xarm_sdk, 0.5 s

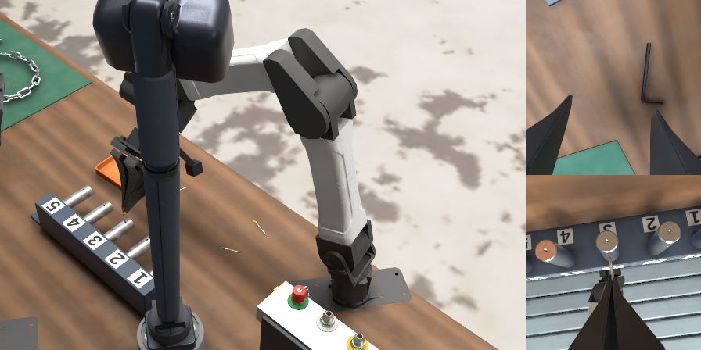R 228 43 88, -52 64 -56, -76 -65 -3, 1. L 398 293 109, -5 -6 -100, -3 100 -6, 75. Camera -608 19 976, 69 -17 -70, -19 -98 4
right.set_servo_cartesian([228.4, 43.1, 88.2, -176.8, 55.8, -46.9])
right.set_gripper_position(12)
left.set_servo_cartesian([397.8, 293.3, 109.4, -176.6, -2.7, -178.7])
left.set_gripper_position(850)

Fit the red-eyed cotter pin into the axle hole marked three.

right.set_servo_cartesian([228.4, 42.9, 81.3, -178.6, 55.7, -48.3])
right.set_gripper_position(0)
left.set_servo_cartesian([397.8, 293.2, 109.4, -176.6, -2.7, -178.7])
